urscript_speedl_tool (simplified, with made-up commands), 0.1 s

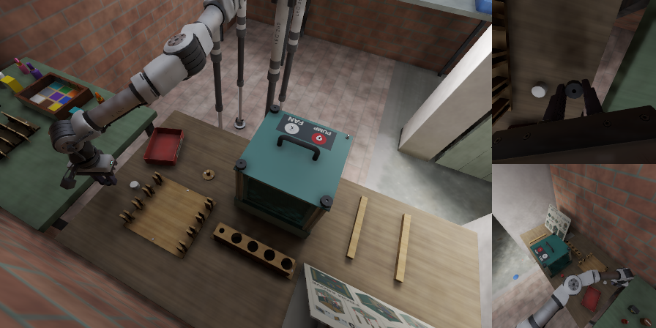R -429 698 378, 0 100 0, -100 0 0, 27. Base. Camera 748, 3 84 54, 100 -3 0

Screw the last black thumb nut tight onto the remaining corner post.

speedl(in_tool([0.001, -0.031, -0.242, 0.00, 0.00, -0.70]), a=5)
rq_move(216)
set_base([0.000, 0.000, 0.00])
